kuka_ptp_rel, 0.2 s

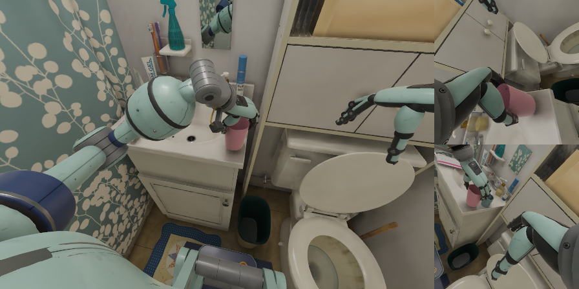R joints 85 72 -61 134 -95 77 -147, 429 -234 1019, 0 -1 -100, 87 50 -1, 96, tips 15 -12 123, 21 106 124, 4 106 125, -13 107 122. L joints 57 26 -50 121 46 -91 4, 508 38 926, 29 17 -94, -50 86 0, 66, tips 15 -6 124, 21 -86 125, 4 -88 125, -13 -83 121. Torso joints 319. Camera 125 17 1263, 66 15 -74, 21 -98 0

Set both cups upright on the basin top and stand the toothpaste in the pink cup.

R: PTP_REL {A1 -0.02, A2 0.07, A3 0.01, A4 0.00, A5 0.03, A6 -0.05, A7 -0.06}
L: PTP_REL {A1 -1.30, A2 0.47, A3 -0.80, A4 0.35, A5 -1.65, A6 1.21, A7 -0.13}
L: GRIP(51.1)
